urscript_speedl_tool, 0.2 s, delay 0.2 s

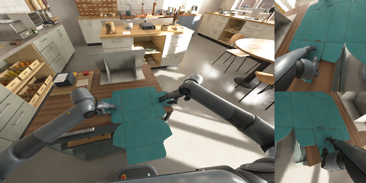R 254 527 367, 27 94 -21, -75 34 57, 52, tips 28 82 93, 33 143 96, 6 158 95, -22 146 95. L -211 526 277, -17 94 -29, -48 -33 -81, 51, tips 28 -82 93, 33 -143 96, 6 -157 97, -22 -144 98. Base. Camera 1412, 0 72 69, 100 0 0

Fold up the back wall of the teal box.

speedl(in_tool([0.000, 0.000, 0.000, 0.00, 0.00, 0.00]), a=5) # right
rq_move(161) # right
set_thumb([0.000, 0.000, 0.000]) # right
set_index([0.000, 0.000, 0.000]) # right
set_middle([0.000, -0.014, 0.014]) # right
set_ring([0.000, 0.000, 0.000]) # right
speedl(in_tool([0.000, 0.000, 0.000, 0.00, 0.00, 0.00]), a=5) # left
rq_move(130) # left
set_thumb([0.000, 0.000, 0.000]) # left
set_index([0.000, 0.000, 0.000]) # left
set_middle([0.000, -0.013, -0.017]) # left
set_ring([0.000, 0.000, 0.000]) # left
set_base([0.000, 0.000, 0.00])
